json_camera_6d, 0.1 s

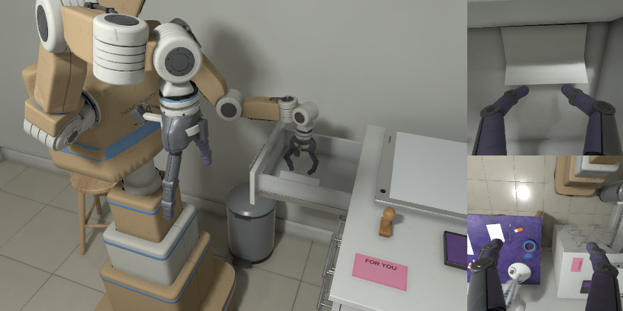R -76 48 682, 3 80 60, 37 -56 74, 126, tips 0 -74 146, 0 74 147. L 246 51 1448, 3 80 60, -93 -19 31, 50, tips 0 33 146, 0 -33 147. Camera 1691, -3 -80 -60
{"right": {"position": [-0.076, 0.048, 0.682], "rotation": [-0.930, -0.200, 0.308, 0.366, -0.564, 0.740], "gripper": 0.126, "thumb": [0.000, -0.074, 0.146], "index": [0.000, 0.074, 0.147]}, "left": {"position": [0.246, 0.051, 1.448], "rotation": [-0.365, 0.565, -0.740, -0.930, -0.191, 0.313], "gripper": 0.050, "thumb": [0.000, 0.033, 0.146], "index": [0.000, -0.033, 0.147]}}

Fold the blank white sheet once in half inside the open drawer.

{"right": {"position": [-0.075, 0.048, 0.682], "rotation": [-0.930, -0.200, 0.308, 0.366, -0.564, 0.740], "gripper": 0.126, "thumb": [0.000, -0.074, 0.146], "index": [0.000, 0.074, 0.147]}, "left": {"position": [0.248, 0.055, 1.456], "rotation": [-0.366, 0.566, -0.739, -0.930, -0.192, 0.313], "gripper": 0.050, "thumb": [0.000, 0.033, 0.146], "index": [0.000, -0.033, 0.147]}}
